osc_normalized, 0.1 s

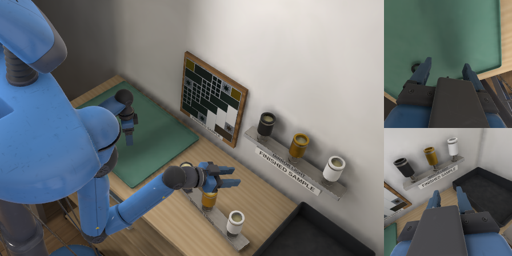R 467 -427 359, 83 -45 -32, -48 -88 0, 42. L 486 132 102, 4 -3 -100, -58 -82 1, 78. Base. Camera -364 -881 1573, 54 42 -73, 68 -73 8

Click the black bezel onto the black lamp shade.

[0.000, 0.000, 0.000, 0.000, 0.000, 0.000, 0.11, -0.017, 0.145, -0.036, 0.005, 0.011, 0.016, -0.67, 0.000, 0.000, 0.000]
